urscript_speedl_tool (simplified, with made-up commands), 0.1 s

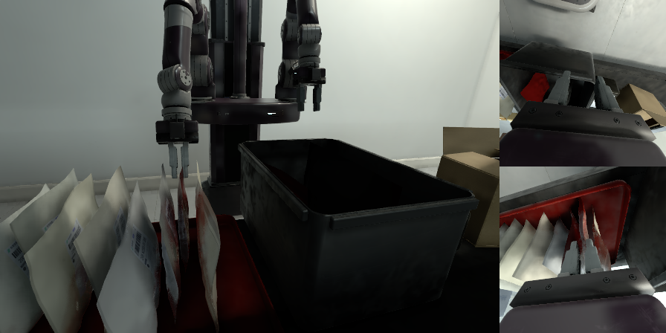R -160 218 572, 9 93 -36, 97 0 23, 14. L 197 84 860, 5 98 -19, 96 0 28, 47. Camera 394, 1 32 95, 100 -3 0

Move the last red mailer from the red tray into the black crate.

right: speedl(in_tool([-0.090, 0.000, 0.037, 0.00, 0.00, 0.00]), a=5)
right: rq_move(217)
left: speedl(in_tool([0.000, 0.000, 0.000, 0.00, 0.00, 0.00]), a=5)
left: rq_move(129)
